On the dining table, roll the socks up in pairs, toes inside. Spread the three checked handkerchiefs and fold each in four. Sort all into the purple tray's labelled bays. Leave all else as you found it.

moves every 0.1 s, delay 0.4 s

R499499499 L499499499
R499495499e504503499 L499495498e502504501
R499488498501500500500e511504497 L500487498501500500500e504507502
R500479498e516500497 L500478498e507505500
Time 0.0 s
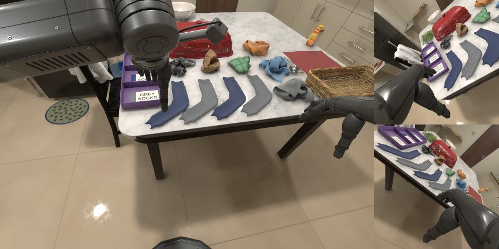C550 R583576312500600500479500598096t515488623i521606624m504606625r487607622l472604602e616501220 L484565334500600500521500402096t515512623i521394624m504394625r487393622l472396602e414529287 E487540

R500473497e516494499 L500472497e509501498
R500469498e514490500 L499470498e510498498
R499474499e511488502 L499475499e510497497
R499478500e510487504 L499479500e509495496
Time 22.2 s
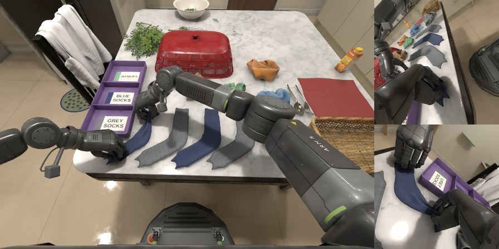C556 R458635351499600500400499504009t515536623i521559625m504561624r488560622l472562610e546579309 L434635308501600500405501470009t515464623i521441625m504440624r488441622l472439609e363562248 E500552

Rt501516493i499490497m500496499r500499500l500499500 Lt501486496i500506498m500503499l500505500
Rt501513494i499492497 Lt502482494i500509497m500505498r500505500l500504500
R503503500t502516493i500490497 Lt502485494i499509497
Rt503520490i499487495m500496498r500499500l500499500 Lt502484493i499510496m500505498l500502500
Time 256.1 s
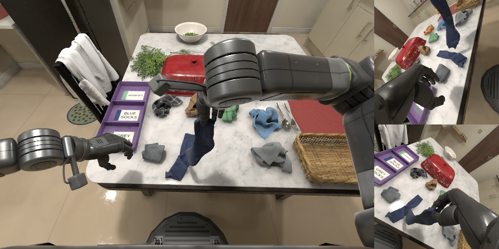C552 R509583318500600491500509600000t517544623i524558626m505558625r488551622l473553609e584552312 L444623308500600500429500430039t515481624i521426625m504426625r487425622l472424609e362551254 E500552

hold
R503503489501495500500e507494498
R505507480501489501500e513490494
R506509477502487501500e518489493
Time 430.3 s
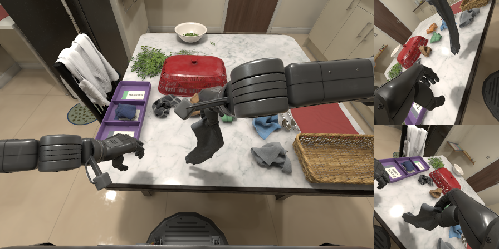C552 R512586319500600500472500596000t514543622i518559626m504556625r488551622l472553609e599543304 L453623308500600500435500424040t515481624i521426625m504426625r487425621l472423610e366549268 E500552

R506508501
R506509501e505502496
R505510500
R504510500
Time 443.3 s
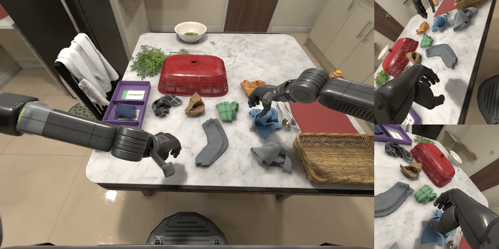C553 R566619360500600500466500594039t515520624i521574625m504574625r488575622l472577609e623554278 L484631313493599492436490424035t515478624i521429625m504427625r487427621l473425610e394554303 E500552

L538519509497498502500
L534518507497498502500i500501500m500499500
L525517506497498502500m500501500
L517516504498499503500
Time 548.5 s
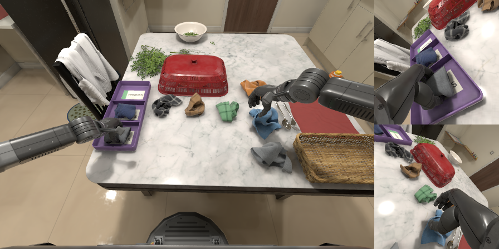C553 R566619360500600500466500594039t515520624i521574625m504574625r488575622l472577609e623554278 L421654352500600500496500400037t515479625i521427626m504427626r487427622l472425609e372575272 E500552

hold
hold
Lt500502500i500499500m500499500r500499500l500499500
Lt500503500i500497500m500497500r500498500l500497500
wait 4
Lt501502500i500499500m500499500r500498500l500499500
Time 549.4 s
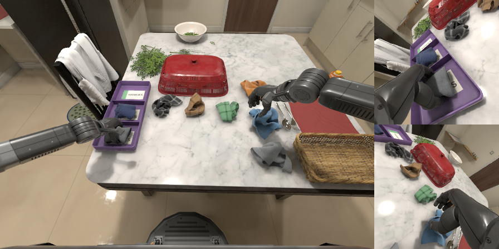C553 R566619360500600500466500594039t515520624i521574625m504574625r488575622l472577609e623554278 L421654352500600500496500400043t514482625i521424626m504424626r487423622l472421609e372575272 E500552

Lt501503500i500498500m500498500r500497500l500498500
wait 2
Lt500502500i500498500m500498500r500499500l500498500
Lt500503500i500497500m500497500r500497500l500497500
hold
L500499500500500499500
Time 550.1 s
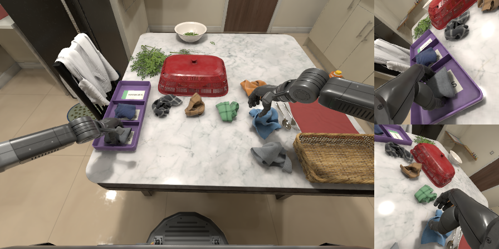C553 R566619360500600500466500594039t515520624i521574625m504574625r488575622l472577609e623554278 L421654352500600500496500400052t515487625i521420626m504420626r487419622l472417609e372575272 E500552

Lt500502500i500498500m500498500r500498500l501498500
Lt500502500i500497500m500497500r500498500
hold
hold
Lt500503500i500497500m500497500r500497500l500499500
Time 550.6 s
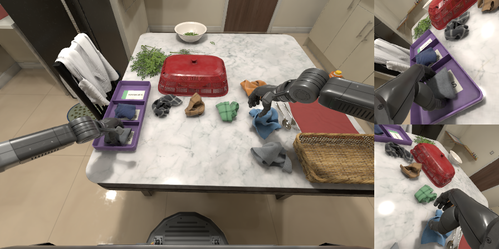C553 R566619360500600500466500594039t515520624i521574625m504574625r488575622l472577609e623554278 L421654352501600500496500400057t515489625i521417626m504417626r487416622l472414609e372575272 E500552

L500499499
Lt500504500i500497500r500497500l500497499
L500497499m500498500r500498500
L500495499t500503500i500498500m500497500r500497500l500497499
L500492499
L500491499t500503500i500497500m500498500r500497500l500497499
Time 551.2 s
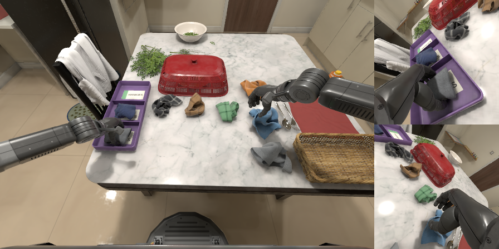C553 R566619360500600500466500594039t515520624i521574625m504574625r488575622l472577609e623554278 L421654352501600500496500400066t515493625i521412626m504412626r487412622l473411609e372575272 E500552

L500489499
L500487499t500503500i500497500m500497500r500497500
L500485499
L501484500t500503500i500497500m500497500r500497500l500498499
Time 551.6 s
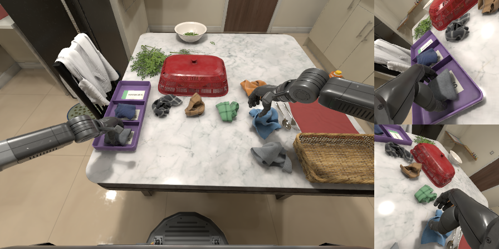C553 R566619360500600500466500594039t515520624i521574625m504574625r488575622l472577609e623554278 L421652352501600500496500400071t515496625i521411626m504410626r487410622l473408608e372574272 E500552

L501481500
L502479499t500503500i500497500m500497500r500497500l500498499
L502476498l500499500
L502476499
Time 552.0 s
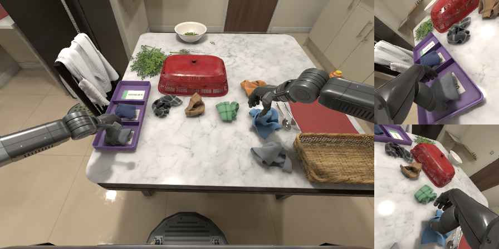C553 R566619360500600500466500594039t515520624i521574625m504574625r488575622l472577609e623554278 L421646352501600500496500400078t515500625i521407626m504407626r487406622l473406607e371572271 E500552

L501483499l500499500
hold
hold
hold
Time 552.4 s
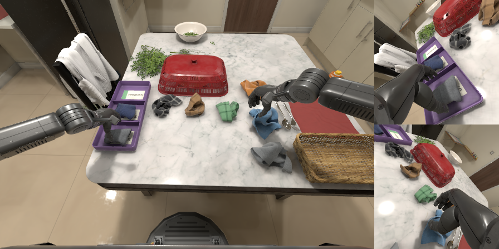C553 R566619360500600500466500594039t515520624i521574625m504574625r488575622l472577609e623554278 L422638352501600500496500400083t515503625i521404626m504404626r487403622l472404606e370569270 E500552

Ll500499500
R499499500t501501500r500499500l500499500 L502498498500501500500i500502500m500502500r500501499l500501501
R493501503497503499500m500499500 L507490492500503500500t500498500i500501500m500500499r500502499
R486503507494506499500m500501500 L513481486500505501500t500489501i500505501m500503500r500504500l500503501
R482504509493508498500t500505500i500498500m500499500 L517477483501506501500t500498500i500503500m500503500l500502501
R483504509492508498500t500501500m500498500r500499500l501499500 L518478482500506500500t500499499m500505500r500505500l500503501
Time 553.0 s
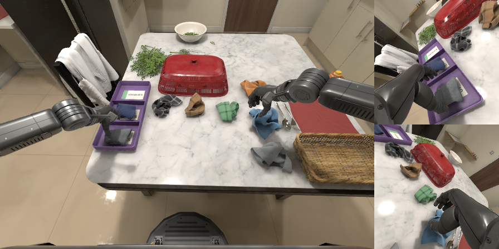C553 R566619360500600500466500594039t515520624i521574625m504574625r488575622l472577609e623554278 L422635352501600500496500400084t515503625i521404626m504404626r487403622l472403606e369568270 E500552

R484505508492508498500t500503500m500498500 L519480481500506500500t500501499i500501499m500504500
R485506508492508498500t500499500r500499500l500499500 L520482480500507500500t500499499i500502499m500505500r500504500l500504501e498492499
R486507508493507498500m500499500r500499500l500499500 L521485478500508500500t500496500i500504500
R488507509493506499500t500499500i500501500m500501500r500499500l500499500 L521486478500508500500t500495500i500505500m500505500r500505500l500504501
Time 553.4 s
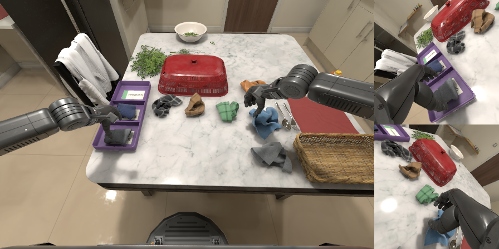C553 R561620362501600493473507596038t515521624i521573625m504574625r488574622l472576609e619554285 L427629347500600500490500401074t515496625i521408626m504407625r487407622l472406607e368566269 E500552

R489508508493506500500i500499500m500499500 L522488477500509500500t500495500i500505500
R489509508493506499500t500501500r500499500l500499500 L524488476500509500500t500496500i500505500m500505500r500505500l500504500
R490510508493506499500t500504499 L525490475499509500500t500496500i500504500l500503500
R491511508493506499500t500501500i500499500m500499500r500499500l500499500 L526491474499509500500t500494500i500503500m500502500r500504500l500504500
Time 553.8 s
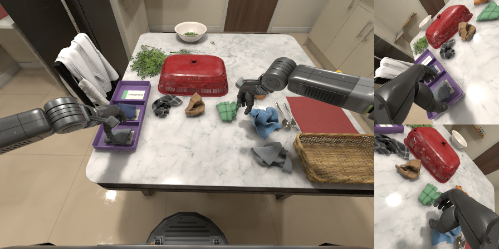C553 R555623366503598481484519597035t515522624i521572625m504572625r488573622l472575609e611555294 L435622339500600500480500402070t515496624i521411625m504412625r487412622l472410609e367563267 E500552

R492511507493506499500t500503500i500499500 L526492473500509500500t501484498i500508499m500504499l500503500
R493511507494505500500t500506499i500497500m500498500 L525493474500509500500t500497500i500503500m500503500
R496507504496504500500t500499500i500500501m500499500 L516496483t500493500i500505500m500504500
Ri500501500 L507498493t499505501i500498501m500500501
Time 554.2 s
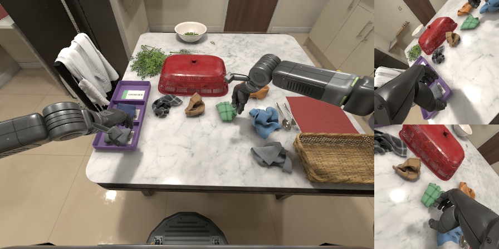C553 R551627369501596471493529595033t515523624i521571625m504571625r488572622l472574609e603557301 L444618330499600500468500405058t515491624i521417625m504418625r487417622l473415609e367563268 E500552

Ri500501500 Lm500499500
Li500498500m500499500
L500499500500501500500t500502500
hold
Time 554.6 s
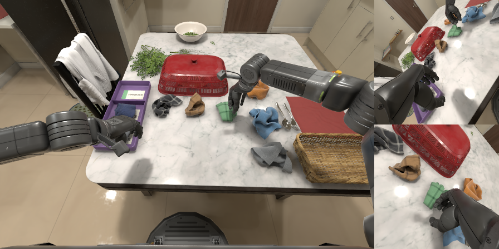C553 R548632372499593462500538593027t515527624i521569625m504570625r488571622l472573609e595559306 L453615320499600500458500409045t515482624i521422625m504421625r487420621l473418609e369564270 E500552

hold
hold
L500499498 B504500500
B514500500
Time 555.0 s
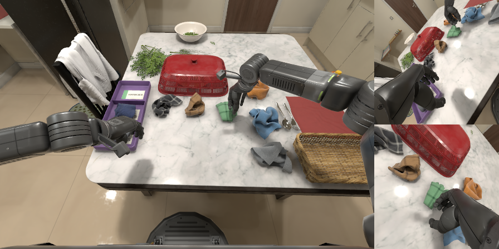C553 R548631372499593462500538593031t515524624i521570625m504570625r488571622l472573609e595559306 L453615320499600500457500410049t515486625i521421625m504421625r487420621l473418609e369564271 E500552

B528500500
B540500500
B546500500
B544500500
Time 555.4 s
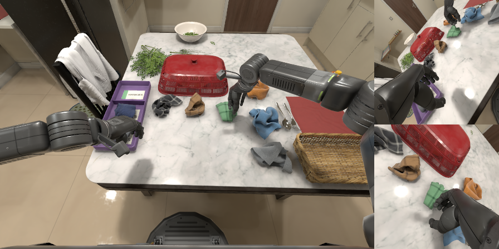C552 R548631372499593463500537593031t515524624i521570625m504570625r488571622l472573609e595559308 L453615321499600500457500410050t515486625i521421625m504421625r487420621l473418609e369564273 E500552

B537500500
B523500500
hold
hold
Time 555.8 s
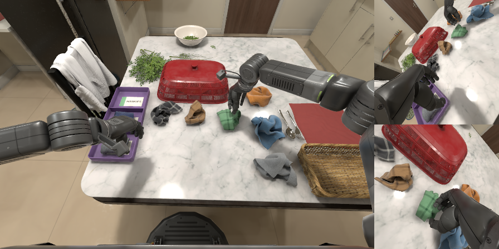C552 R548632372499593462500538593031t515524624i521570625m504570625r488571622l472573609e595559306 L453616321499600500457500410050t515486625i521421625m504421625r487420621l473418609e369564271 E500552

hold
hold
hold
hold
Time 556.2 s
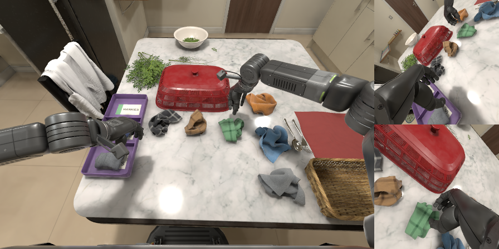C553 R548632370499593462500538593031t515524624i521570625m504570625r488571622l472573609e596559303 L453615318499600500457500410050t515486625i521421625m504421625r487420621l473418609e368564268 E500552

hold
hold
hold
hold
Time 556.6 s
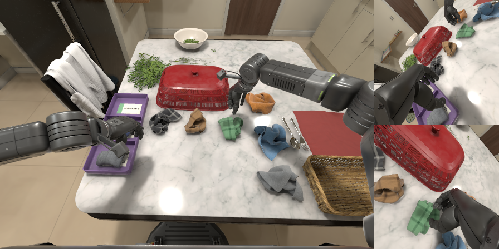C552 R548631372499593462500538593031t515524624i521570625m504570625r488571622l472573609e595559306 L453615321499600500457500410050t515486625i521421625m504421625r487420621l473418609e369564271 E500552

hold
R500506502499495496500
R499512504499489493500
R499514504498486491500
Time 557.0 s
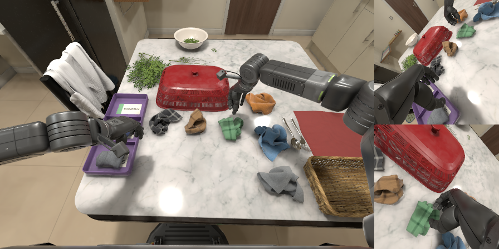C553 R548631371499593462500538593031t515524624i521570625m504570625r488571622l472573609e595559306 L453615320499600500457500410050t515486625i521421625m504421625r487420621l473418609e369564270 E500552

R499513503498486490500m500501500
R498513502499486490500
R498513501499487491500l500499500
R500513500499491493500m500499500
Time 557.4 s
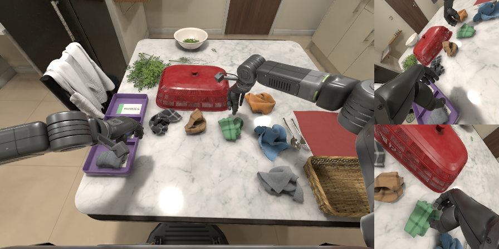C553 R548634373507592462496539592031t515524624i521570625m504570625r488571622l472573609e592560307 L453615320499600500457500410050t515486625i521421625m504421625r487420621l473418609e368564270 E500552

R500513499499495494500m500501500r500499500
R500513498499497495500t500504500i500497500m500499500
R500512498499498495500t500501500i500499500m500499500r500499500l500499500
R499509498499498496500t500503500i500498500
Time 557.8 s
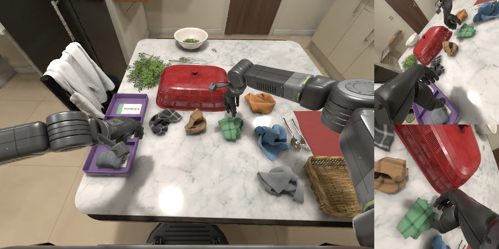C553 R548640374528588463482543588032t515523624i521570625m504571625r488571622l472573609e584563311 L453615320499600500457500410050t515486625i521421625m504421625r487420621l473418609e369564270 E500552

R500507499498498496500t500501500i500498500m500498500r500498500l500498500
R500504499497499497500t500502500m500499500r500497500l500497500
R501502498495500498500t500509498i500495499m500498500r500494500l500494500
R501500498494500498500t500502500i500498500m500496500r500497500l500497500
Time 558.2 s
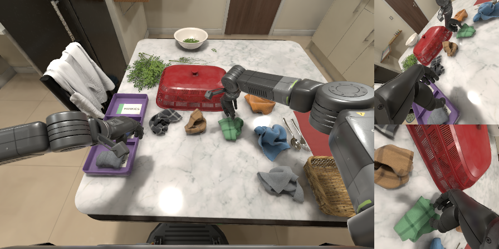C553 R548645374536586462482546587029t515526624i521569625m504570625r488570622l472572609e580565312 L453615320499600500457500410050t515486625i521421625m504421625r487420621l473418609e369564270 E500552

R500500498493500498500t500506499i500496499m500498500r500495500l500495500
R500500498494500499500t500497501i500499500m500499500r500498500l500498500
R501499498494500499500t500501500m500499500r500497500l500497500
R501499498t501511497i500494499m500496499r500497500l500497500
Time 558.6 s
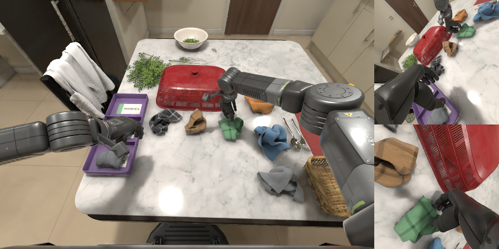C553 R548648373540582459483551585023t515529624i521566625m504568625r488567622l472569610e576567313 L453615320499600500457500410050t515486625i521421625m504421625r487420621l473418609e369564270 E500552

Rt500499500i500501500m500500501r499500500l501500500
Rt500507498i500496499m500498499r500498500l500498500
Rt499494502i500502501m500499500r500502500l500502500
Rt500501500i500499500r500497500l500498500
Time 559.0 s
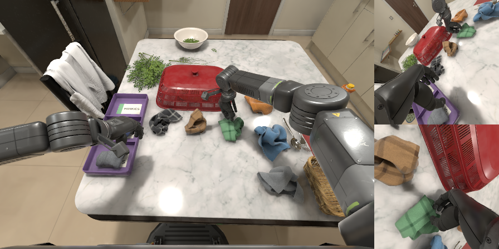C553 R548648372542576451484559579018t515531624i521563625m504565625r488562622l472564610e570568314 L453615320499600500457500410050t515486625i521421625m504421625r487420621l473418609e369564270 E500552

Rt501507498i500496499m500497499l500498500
Rt500497501i500502500m500500501r500502500l500502500
Ri500503501
Rm500501501
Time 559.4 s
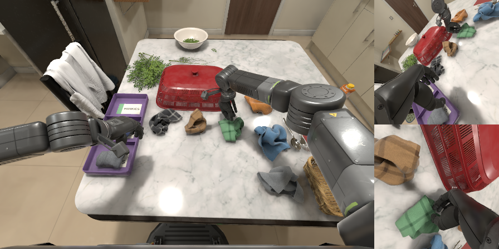C553 R548648372542576451484560579012t515535623i521561625m504563625r488561622l472563610e570568314 L453615320499600500457500410050t515486625i521421625m504421625r487420621l473418609e369564270 E500552

hold
hold
R502498497506500502500t500498500i500501500m500501500r500501500l500501500
R502498494513501505500t500497500i500502500m500502500r500503500l500503500e536489493
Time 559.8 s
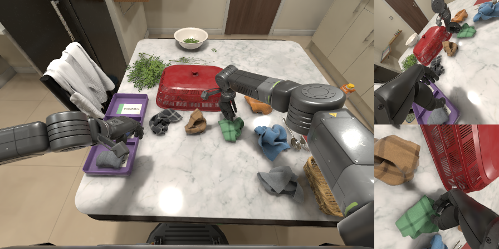C553 R548648372542576451484560579016t515532624i521563625m504563626r488563622l472565610e570568314 L453615320499600500457500410050t515486625i521421625m504421625r487420621l473418609e369564270 E500552

R503497492516501506500t500496500i500504500m500504500r500504500l500504500
R503498492516501506500t500498500i500502500m500502500r500502500l500502500
R502499493515501506500t500499500
R501499495514501505500t500501500i500499500m500499500r500499500l500499500
R501500496513501505500
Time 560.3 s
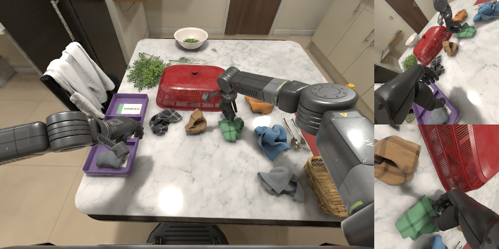C553 R549648371539583460482549585020t515529624i521564625m504564626r488565622l472567610e581565311 L453615320500600500457500410050t515486625i521421625m504421625r487420621l473418609e369564270 E500552

R501501496513500505500t500502500i500498500m500498500r500498500l500498500
R502502496514500505500t500504499r500494500l500494500
R501502496513500504500t500501500r500499500l501499500
R501501498508500503500
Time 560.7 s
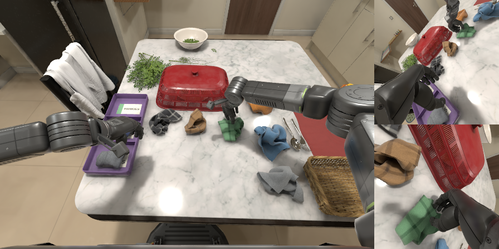C553 R549648370532592476481531593022t515528624i521566625m504566626r488566622l472568610e590564308 L453615320499600500457500410050t515486625i521421625m504421625r487420621l473418609e369564270 E500552

hold
R500499499
hold
R500499499
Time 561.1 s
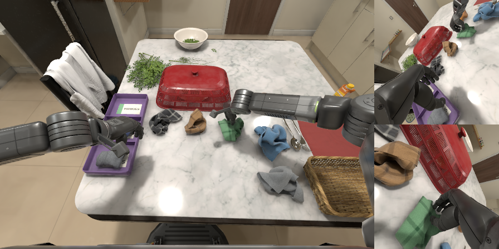C553 R549649370526596494479511597018t515531624i521564625m504564625r488562622l472564610e597566303 L453615320499600500457500410050t515486625i521421625m504421625r487420621l473418609e369564270 E500552

hold
R500499499499501500500m500499500r500498500l500498500
R500500500495501501500r500499500l500499500
R500500501491501501500r500499500e492494507
R499500501489501502500t500504499i500498499m500499499r500495500l500495500
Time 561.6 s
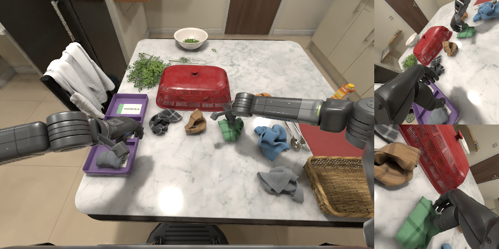C553 R549649370525597497479509597019t515530624i521564625m504564625r487564622l473566610e598567302 L453615320499600500457500410050t515486625i521421625m504421625r487420621l473418609e369564270 E500552

R499499500489501502500t501509498i500495499m500497499
R500499499491501501500t502515496i500492498m500496499
R500499499492500500500t502520493i499490497m500495498
R500499499493500499500t502520492i499489496m500494498r500498500l500498500
